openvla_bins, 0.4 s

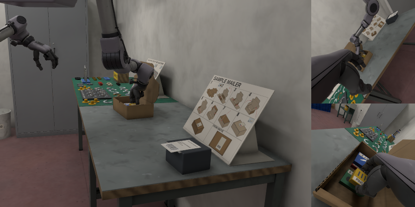R -116 5 1545, -3 97 23, -45 -22 87, 35, tips 16 20 124, 23 70 126, 5 70 125, -12 43 56, -28 40 51. L -555 -189 1406, 15 91 38, -99 14 6, 52, tips 15 -13 124, 24 -80 126, 5 -81 125, -11 -40 67, -27 -37 59. Base. Camera 420, 3 -97 -23

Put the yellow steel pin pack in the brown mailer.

128 139 130 128 128 128 54 128 128 128 128 128 128 128 128 128 128 128 128 128 128 128 128 128 128 128 128 128 138 128 128 128 128 128 128 128 128 128 128 128 128 128 128 128 128 128 128
